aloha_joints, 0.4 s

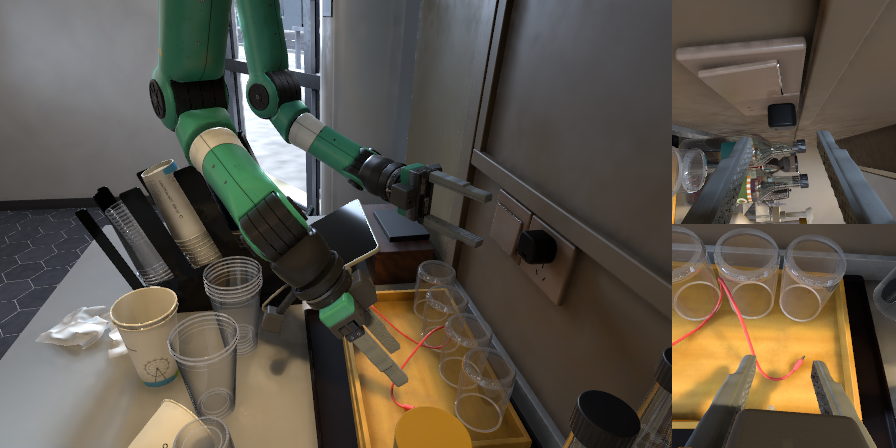R joints 59 -37 107 38 -50 -74, 175 -271 109, 60 -10 -79, -10 -99 5, 49. L joints -40 1 69 132 -29 -45, 307 -174 263, 48 -88 0, 0 0 100, 58. Torso joints 541. Base. Camera 39 -666 520, 12 88 -46, 99 -13 2
[-0.701, 0.018, 1.205, 2.300, -0.501, -0.788, 0.72, 1.032, -0.644, 1.862, 0.659, -0.867, -1.291, 0.62, 0.541, 0.000, 0.000, 0.000]

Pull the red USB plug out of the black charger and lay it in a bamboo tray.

[-0.702, 0.017, 1.207, 2.298, -0.500, -0.787, 0.72, 1.023, -0.725, 1.994, 0.580, -0.859, -1.210, 0.68, 0.540, 0.000, 0.000, 0.000]
